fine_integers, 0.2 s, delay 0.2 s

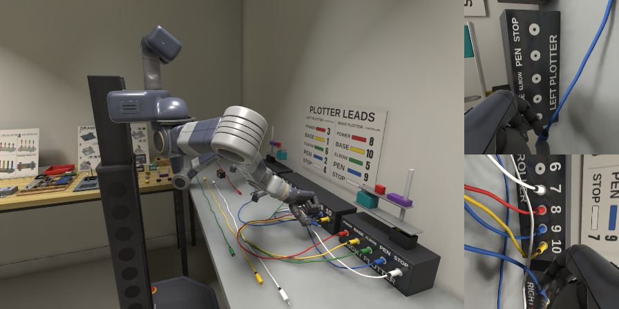R 486 -364 68, 29 -64 -71, 92 38 3, 1, tips 18 35 106, 18 57 108, 6 45 63, -10 43 56, -22 41 51. L 488 224 72, 19 73 -66, -95 31 7, 2, tips 17 -35 106, 19 -57 109, 7 -46 62, -10 -44 55, -22 -43 50. Base. Camera 41 -918 486, 28 92 -27, 95 -30 -1
48600,-36392,6838,13601,20036,-5233,138,1842,3461,10642,1844,5708,10768,626,4490,6251,-982,4307,5599,-2177,4148,5080,48770,22355,7214,-13720,19635,7080,180,1747,-3453,10630,1851,-5683,10853,664,-4583,6153,-1033,-4353,5494,-2242,-4259,5032,0,0,0

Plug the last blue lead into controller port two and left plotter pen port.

48945,-29579,6938,10315,21268,-4033,0,1951,4370,10145,2007,4820,10270,626,4467,6315,-993,4330,5593,-2138,4150,5071,49026,20541,7259,-10821,21363,6025,0,1877,-4385,10126,2027,-4794,10291,664,-4572,6254,-1067,-4303,5540,-2202,-4263,5054,-1,2,3
